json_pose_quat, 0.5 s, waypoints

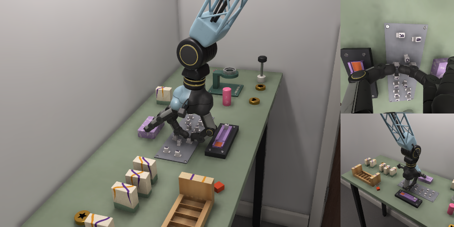R 667 -288 20, 12 -3 -99, 95 -29 12, 5, tips 0 -16 158, 30 125 157, 0 12 160, -30 125 157. Camera 563 624 606, 15 -87 -48, -99 -13 -7
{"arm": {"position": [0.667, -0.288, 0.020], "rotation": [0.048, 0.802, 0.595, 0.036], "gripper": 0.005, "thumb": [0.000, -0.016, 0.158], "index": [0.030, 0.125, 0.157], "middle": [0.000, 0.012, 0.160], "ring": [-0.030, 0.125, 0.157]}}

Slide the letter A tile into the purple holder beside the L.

{"arm": {"position": [0.666, -0.288, 0.032], "rotation": [0.050, 0.832, 0.552, 0.033], "gripper": 0.000, "thumb": [0.000, -0.012, 0.156], "index": [0.030, 0.127, 0.156], "middle": [0.000, 0.006, 0.157], "ring": [-0.030, 0.127, 0.156]}}
